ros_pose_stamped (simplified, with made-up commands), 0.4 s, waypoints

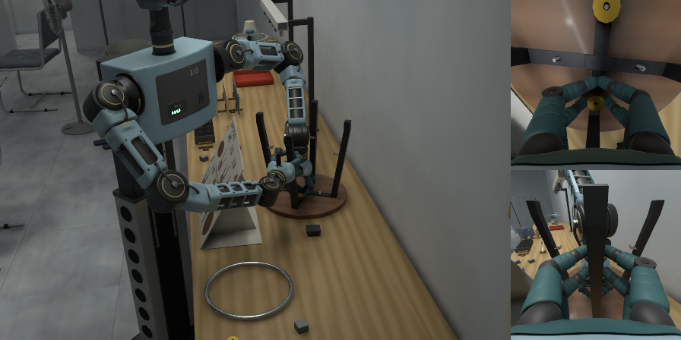R 300 249 219, -31 95 -1, 95 31 1, 15, tips 19 -15 131, 19 16 130, -19 16 130, -19 -16 130. L 266 345 44, -4 8 -100, 92 39 0, 0, tips 19 8 127, 19 -4 126, -19 -18 131, -19 18 131. Base. Camera 1266 -1073 1025, -57 68 -46, 78 62 -5
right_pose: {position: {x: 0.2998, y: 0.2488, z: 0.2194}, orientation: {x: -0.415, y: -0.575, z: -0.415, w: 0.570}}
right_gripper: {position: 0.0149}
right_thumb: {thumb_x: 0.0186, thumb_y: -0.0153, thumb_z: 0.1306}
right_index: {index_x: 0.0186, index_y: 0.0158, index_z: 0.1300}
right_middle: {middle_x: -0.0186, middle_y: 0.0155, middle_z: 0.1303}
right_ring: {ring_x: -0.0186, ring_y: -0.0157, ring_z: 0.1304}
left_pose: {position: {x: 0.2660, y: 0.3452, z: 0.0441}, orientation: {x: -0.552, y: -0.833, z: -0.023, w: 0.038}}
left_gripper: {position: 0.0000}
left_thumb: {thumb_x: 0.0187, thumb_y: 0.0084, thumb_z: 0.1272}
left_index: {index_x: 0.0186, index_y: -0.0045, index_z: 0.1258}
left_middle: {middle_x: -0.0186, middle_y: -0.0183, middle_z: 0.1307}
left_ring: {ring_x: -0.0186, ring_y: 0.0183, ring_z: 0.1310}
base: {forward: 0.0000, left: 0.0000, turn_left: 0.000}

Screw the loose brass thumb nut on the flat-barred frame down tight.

right_pose: {position: {x: 0.2997, y: 0.2490, z: 0.2197}, orientation: {x: -0.415, y: -0.575, z: -0.415, w: 0.570}}
right_gripper: {position: 0.0002}
right_thumb: {thumb_x: 0.0186, thumb_y: -0.0067, thumb_z: 0.1275}
right_index: {index_x: 0.0186, index_y: 0.0042, index_z: 0.1252}
right_middle: {middle_x: -0.0186, middle_y: 0.0019, middle_z: 0.1245}
right_ring: {ring_x: -0.0186, ring_y: -0.0037, ring_z: 0.1261}
left_pose: {position: {x: 0.2836, y: 0.3431, z: 0.0444}, orientation: {x: -0.892, y: -0.450, z: -0.039, w: 0.020}}
left_gripper: {position: 0.0185}
left_thumb: {thumb_x: 0.0187, thumb_y: 0.0181, thumb_z: 0.1304}
left_index: {index_x: 0.0186, index_y: -0.0177, index_z: 0.1304}
left_middle: {middle_x: -0.0186, middle_y: -0.0176, middle_z: 0.1303}
left_ring: {ring_x: -0.0186, ring_y: 0.0174, ring_z: 0.1306}
base: {forward: 0.0001, left: 0.0000, turn_left: 0.000}
